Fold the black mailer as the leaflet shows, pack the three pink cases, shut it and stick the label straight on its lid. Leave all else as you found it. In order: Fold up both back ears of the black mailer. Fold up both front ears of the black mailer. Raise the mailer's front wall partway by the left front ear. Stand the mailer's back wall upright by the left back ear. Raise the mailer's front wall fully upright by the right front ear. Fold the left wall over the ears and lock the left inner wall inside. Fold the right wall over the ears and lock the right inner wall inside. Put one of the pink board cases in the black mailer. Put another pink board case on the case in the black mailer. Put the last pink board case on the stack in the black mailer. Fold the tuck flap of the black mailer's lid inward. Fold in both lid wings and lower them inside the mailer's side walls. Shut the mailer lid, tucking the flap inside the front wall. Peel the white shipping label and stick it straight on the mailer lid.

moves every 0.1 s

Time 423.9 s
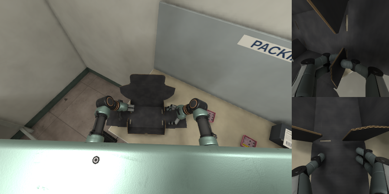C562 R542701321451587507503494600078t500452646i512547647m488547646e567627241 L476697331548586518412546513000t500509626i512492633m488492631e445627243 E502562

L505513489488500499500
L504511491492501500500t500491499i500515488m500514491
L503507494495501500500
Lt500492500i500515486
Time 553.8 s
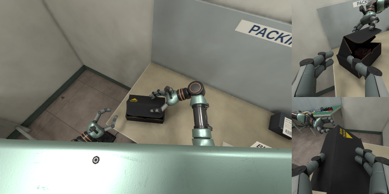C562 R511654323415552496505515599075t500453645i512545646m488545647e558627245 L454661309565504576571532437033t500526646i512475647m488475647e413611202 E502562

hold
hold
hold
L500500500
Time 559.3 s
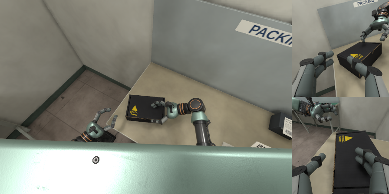C562 R514665312416553507510503599075t500454645i512545646m488547647e561627229 L454661310565504576571533438033t500526646i512475647m488475647e414611202 E502562

hold
R501498499
hold
hold
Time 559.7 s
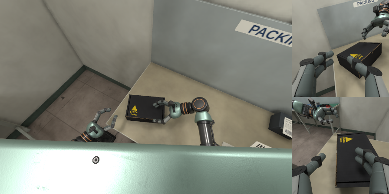C562 R515662312416553507510503599075t500454645i512545646m488546647e562627229 L454661310565504576571533438033t500526646i512475647m488475647e413611202 E502562

hold
hold
R501500501
R501500501
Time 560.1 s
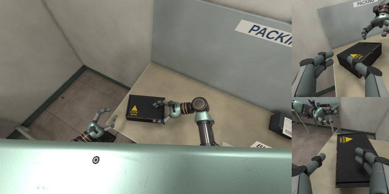C562 R515662312415553507510503599075t500454645i512545646m488546647e562627229 L454661310565504576571533438033t500526646i512475647m488475647e413611202 E502562

hold
hold
R500493487503500500500 L499492510502499506500t500498500i500501500m500501500
R500487474507500500500 L497483521504498514500t500494498i500504499m500504499
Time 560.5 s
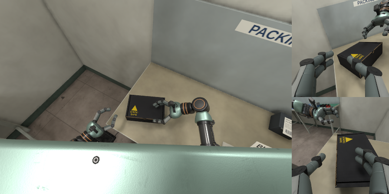C562 R515661310415553508510502599075t500454645i512545646m488546647e562627226 L454660311564505576570536438033t500525646i512475647m488475647e413611202 E502562

R499483464511500500500 L495477529506497519500t500498500i500503500m500503500
R498480459513500500500 L494475533507497522500t500495499i500505499m500504499
R499480459512500500500 L494475534507497522500t500501500i500500501m500500501
R499481462511500500500 L495476533506497521500t500501500i500499500
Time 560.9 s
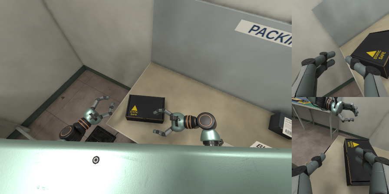C562 R515653294416551517510484598075t500454645i512545646m488546647e563621205 L451650326558517580557562446024t500521645i512479646m488479646e406610207 E502562

R499481463512500500500 L496478530506497518500m500499500
R499480460513500500500 L496480527506497516500
R499481461512500500500 L497486518504498512500
R499484467510500500500 L499494506
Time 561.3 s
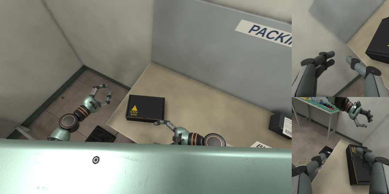C562 R514645278416548526510467594075t500454645i512545646m488546647e563607183 L449642337550523583543577453027t500523645i512478646m488478646e404612212 E502562

R500490478506499500500
R500495491503499501500
hold
hold
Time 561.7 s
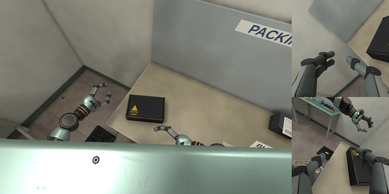C562 R514642272416546529510461591075t500454645i512545646m488546647e564601178 L449642338550523584542578453027t500523645i512478646m488478646e405612213 E502562

hold
hold
R500500499
B501499496
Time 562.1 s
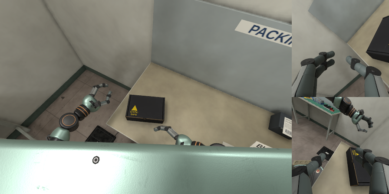C562 R514642272416546529510461592075t500454645i512545646m488546647e564601178 L449642337550523584542578453027t500523645i512478646m488478646e405612213 E502562

B502498489
B503496481
B504494474
B505492467
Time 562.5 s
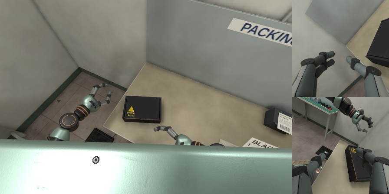C562 R514642272416546529510461592075t500454645i512545646m488546647e564601178 L449642337550523584543578453027t500523645i512478646m488478646e405612213 E502562

B506491461
B507490455
B508489449
B508488443
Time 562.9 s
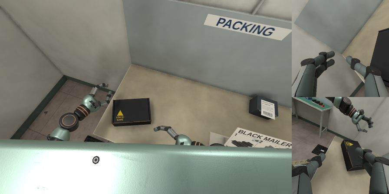C562 R514642272416546529510461592075t500454645i512545646m488546647e564601178 L449642337550523584542578453027t500523645i512478646m488478646e405612213 E502562

B509486437
B510485434
B510484429
B510484426
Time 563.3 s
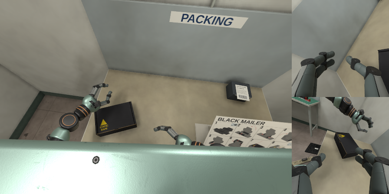C562 R514642272416546529510461592075t500454645i512545646m488546647e564601177 L449642337550523584542578453027t500523645i512478646m488478646e405612212 E502562

B511482422
L501499500 B512482421
B512482418
B512481416
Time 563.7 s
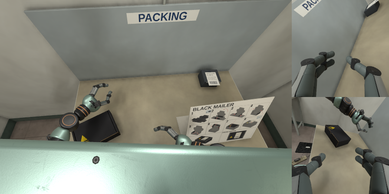C562 R514642272416546529510461592075t500454645i512545646m488546647e564601177 L449642338550523584542578453027t500523645i512478646m488478646e405612213 E502562

B512481418
B512481418
B511482418
B511482418
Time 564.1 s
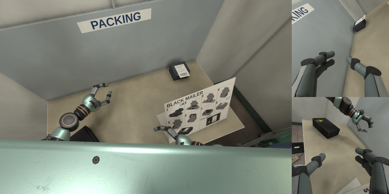C562 R514642272416546529510461592075t500454645i512545646m488546647e564601177 L449642337550523584542578453027t500523645i512478646m488478646e405612212 E502562

B511483422
B511483425
B511483426
B510485433
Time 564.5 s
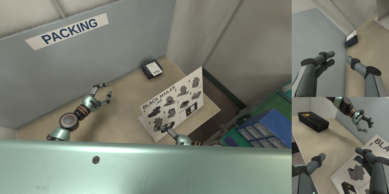C562 R514642272416546529510461592075t500454645i512545646m488546647e564601177 L449642338550523584542578453027t500523645i512478646m488478646e405612212 E502562

B510486436
B509487440
B508488446
B507489452
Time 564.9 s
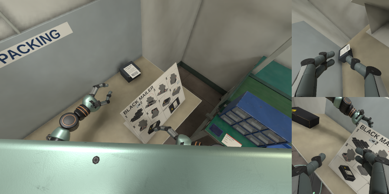C562 R514642272416546529510461592075t500454645i512545646m488546647e564601177 L449642338550523584542578453027t500523645i512478646m488478646e405612212 E502562

B506491460
B505492464
B504494472
B503496478
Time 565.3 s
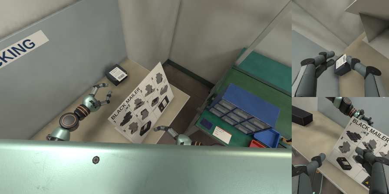C562 R514642272416546529510461592075t500454645i512545646m488546647e563601177 L449642338550523584542578453027t500523645i512478646m488478646e404612212 E502562

B502497486
B501499493
hold
hold
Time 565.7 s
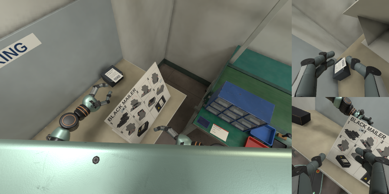C562 R514642272416546529510461592075t500454645i512545646m488546647e564601177 L449642338550523584542578453027t500523645i512478646m488478646e404612213 E502562

hold
hold
hold
L501509509502499505500
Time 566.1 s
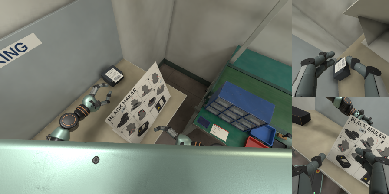C562 R514642272416546529510461592075t500454645i512545646m488546647e564601178 L449643338550523584542578454027t500523645i512478646m488478646e405612213 E502562

L500519518503499511500
L500526525504499514500
L499531530505498517500
L499533531506498518500
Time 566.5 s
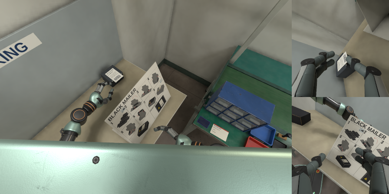C562 R514642272416546529510461592075t500454645i512545646m488546647e564601177 L448655350542527587524589461027t500523645i512478646m488478646e416620220 E502562

L499534532506498519500
L499533531505497519500
L499533530505497518500
L499529525505498516500
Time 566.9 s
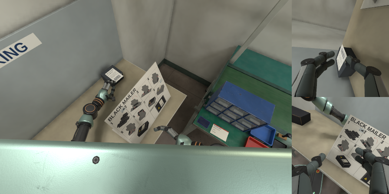C562 R514642272416546529510461592075t500454645i512545646m488546647e564601177 L448669363531529591501595469027t500523645i512478646m488478646e428626234 E502562

L499523520504499513500
L499513512502499508500
L499504503
hold
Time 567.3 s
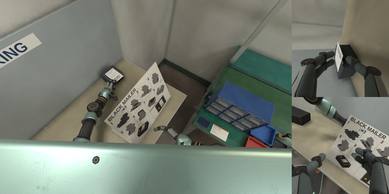C562 R514642272416546529510461592075t500454645i512545646m488546647e564601177 L447674367527529592492596472027t500523645i512478646m488478646e432627240 E502562

hold
hold
hold
L504503512
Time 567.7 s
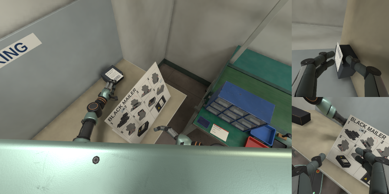C562 R514642272416546529510461592075t500454645i512545646m488546647e564601177 L448675368527529592491596472027t500523645i512478646m488478646e432627241 E502562

L508507523
L510507526
L508506521
L506503518
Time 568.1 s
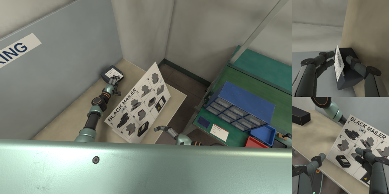C562 R514642272416546529510461592075t500454645i512545646m488546647e563601177 L451678378527529592492596472027t500523645i512478646m488478646e435626251 E502562

L504501515
L503500509
hold
hold
hold
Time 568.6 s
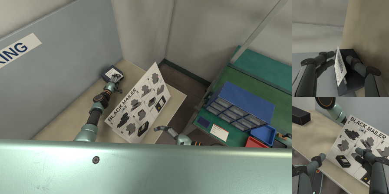C562 R514642272416546529510461592075t500454645i512545646m488546647e564601177 L452678382527529592492596472027t500523645i512478646m488478646e437626257 E502562

Lt500496500i500505500m500504500
hold
Lm500504500
Lt500496500i500505500m500504500
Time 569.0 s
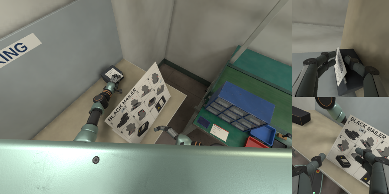C562 R514642272416546529510461592075t500454645i512545646m488546647e564601177 L452678381527529592492596472019t500519645i512482646m488482646e437626257 E502562

Li500505500m500504500
Lt500496500i500505500m500504500
Lt500496500i500505500m500504500
Li500505500m500504500
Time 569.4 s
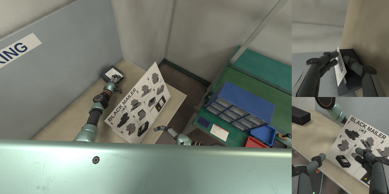C562 R514642272416546529510461592075t500454645i512545646m488546647e564601177 L452678381527529592492596472009t500514645i512488647m488486646e437626257 E502562

Lt500496500i500505500m500504500
Lt500496500i500505500m500504500
Li500505500m500504500
Lt500496500i500504500m500505500
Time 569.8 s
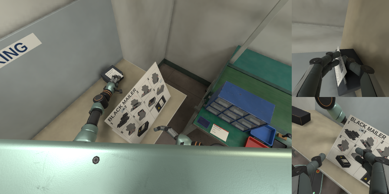C562 R514642272416546529510461592075t500454645i512545646m488546647e564601177 L452678382527529592492596472001t500510645i512493647m488491646e437626257 E502562

Lt500496500i500500499m500505500
Li500500499m500504500
Lt500499499i500504499m500502499
Lt500495498i500508498m500505498
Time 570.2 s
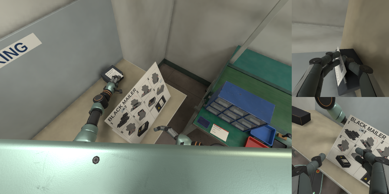C562 R514642272416546529510461592075t500454645i512545646m488546647e564601177 L452678381527529592492596472000t500509646i512493647m488493647e437626257 E502562

Lt500491495i500510496m500508496
Lt500490495i500509496
L501496499t500489495i500509496m500508496
L503490497
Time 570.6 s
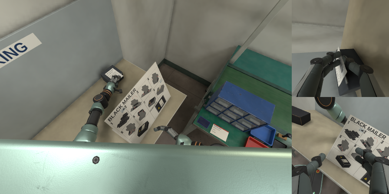C562 R514642272416546529510461592075t500454645i512545646m488546647e564601177 L452677381527529592492596472000t500509645i512494647m488494646e437626256 E502562

L505484494m500507497
L505480491
L503476489
L502472487
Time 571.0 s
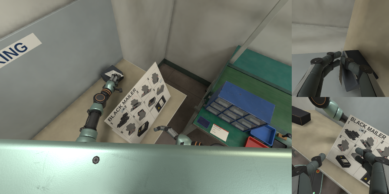C562 R514642272416546529510461592075t500454645i512545646m488546647e563601177 L454668378527529592491596472000t500507645i512495646m488494646e437627250 E502562

L500469486m500507497
L500469485
L500475488
L500487494
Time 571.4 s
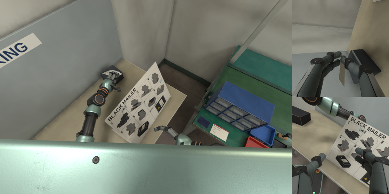C562 R514642272416546529510461592075t500454645i512545646m488546647e564601177 L454657372527530592491596472000t500507645i512495646m488494646e436627241 E502562

hold
L500500500
hold
B499500502
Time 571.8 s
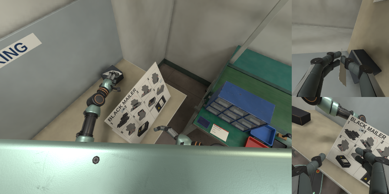C562 R514642272416546529510461592075t500454645i512545646m488546647e564601177 L454657372527529592491596472000t500507645i512495646m488494646e436627240 E502562

B497499509
B494499519
B491498529
B487497539
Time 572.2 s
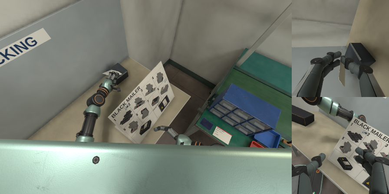C562 R514642272416546529510461592075t500454645i512545646m488546647e563601176 L454657372527529592492596472000t500507645i512495646m488494646e436627241 E502562

B484496547
B482495554
B480495561
B479494567
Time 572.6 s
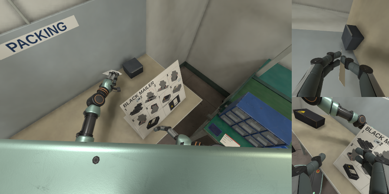C562 R514642272416546529510461592075t500454645i512545646m488546647e562601177 L454657372527529592492596472000t500507645i512495646m488494646e436627243 E502562

B477493573
B476493575
B475493579
B474493581
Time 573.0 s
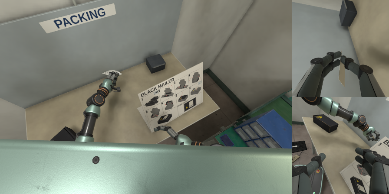C562 R514642272416546529510461592075t500454645i512545646m488546647e562601177 L454657372527529592492596472000t500507645i512495646m488494646e436627243 E502562

B475493578
B474493579
B476493576
B477493571
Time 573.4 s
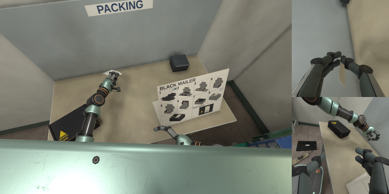C562 R514642272416546529510461592075t500454645i512545646m488546647e562601177 L454657372527529592492596472000t500507645i512495646m488494646e436627244 E502562

B479494565
B481495559
B483496554
B486496545
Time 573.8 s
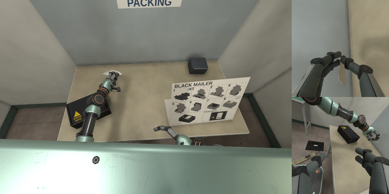C562 R514642272416546529510461592075t500454645i512545646m488546647e563601177 L454657372527529592492596472000t500507645i512495646m488494646e436627243 E502562

B489497535
B492498525
B494499516
B498500507
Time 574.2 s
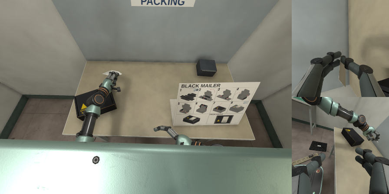C562 R514642272416546529510461592075t500454645i512545646m488546647e563601178 L454656372527529592492596472000t500507645i512495646m488494646e436627241 E502562

hold
hold
hold
hold
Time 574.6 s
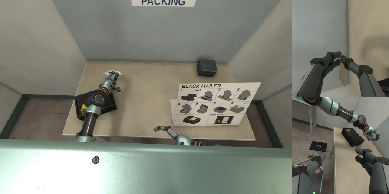C562 R514642272416546529510461592075t500454645i512545646m488546647e564601177 L454657372527529592492596472000t500507645i512495646m488494646e436627240 E502562

hold
L491497488500503496500
L481496478499506493500
L475496472499508491500
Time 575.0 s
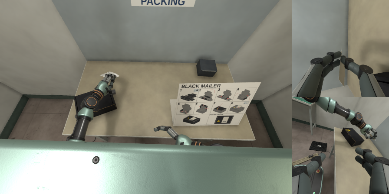C562 R513642272416546529510461592075t500454645i512545646m488546647e563601177 L449656366534528590496596471000t500507645i512495646m488494646e428626237 E502562

L475495471499509490500
L475495470499509490500
L476495471499509490500
L477495472499508490500
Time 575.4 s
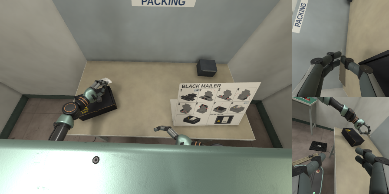C562 R514642272416546529510461592075t500454645i512545646m488546647e564601177 L439654353550524583506595469000t500507645i512495646m488494646e408619229 E502562

L476495471499509489500
L473494469499510488500
L472493469500509489500
L475494471500508490500
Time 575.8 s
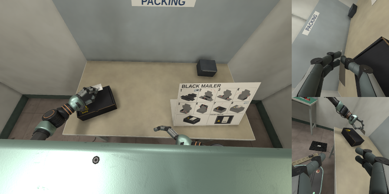C562 R514642272416546529510461592075t500454645i512545646m488546647e564601177 L427652340564516575517593466000t500507645i512495646m488494646e392608225 E502562

L482496478499506492500
L492497490500503495500
hold
hold
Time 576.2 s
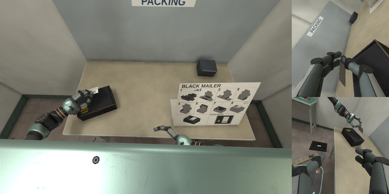C562 R514642272416546529510461592075t500454645i512545646m488546647e564601177 L424651336568512572521591465000t500507645i512495646m488494646e387604225 E502562

L501500500
L500503499
L501512499499501499500
L501520499498501499500
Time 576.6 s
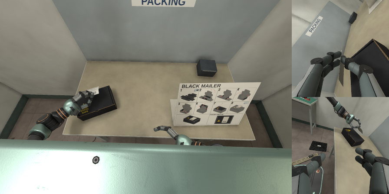C562 R514642272416546529510461592075t500454645i512545646m488546647e564601178 L424654335569512571522591464000t500507645i512495646m488494646e389606226 E502562

L502522498498500499500
L502520497498500499500
L503516496496501498500
L503514494492500497500
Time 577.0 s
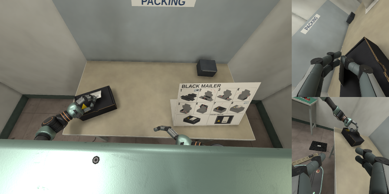C562 R514642272416546529510461592075t500454645i512545646m488546647e564601177 L424663334570514570524588459000t500507645i512495646m488494646e395611228 E502562

L503512494488500496500
L502510494486500495500
L502509496485500494500
L502508497487500494500
